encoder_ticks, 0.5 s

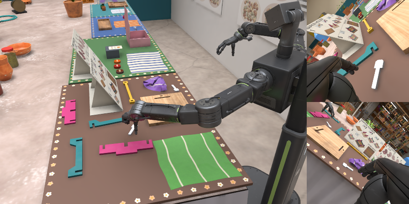R joints 105 72 -91 119 107 -53 -9, 468 -190 230, 10 14 -98, 57 81 18, 81, tips 13 -10 103, 18 89 104, 3 90 105, -11 90 102, -24 88 86. L joints 98 93 -109 75 124 -42 -51, 460 605 77, 14 2 -99, -96 25 -13, 81, tips 13 11 103, 20 -89 104, 5 -89 105, -8 -34 56, -18 -33 50. Torso joints 640. Base. Camera -383 1226 851, 63 -58 -52, -68 -73 -2
3239,2867,1016,3398,3267,1450,1943,81,13,-10,103,18,89,104,3,90,105,-11,90,102,-24,88,86,3161,3107,805,2897,3455,1565,1472,81,13,11,103,20,-89,104,5,-89,105,-8,-34,56,-18,-33,50,640,0,0,2048

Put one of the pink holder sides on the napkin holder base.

3239,2866,1016,3397,3267,1450,1943,81,13,-10,103,18,89,104,3,90,105,-11,90,102,-24,88,86,3121,3048,786,2649,3625,1284,1118,81,13,11,103,20,-89,105,5,-89,105,-8,-34,55,-18,-33,50,640,0,0,2048
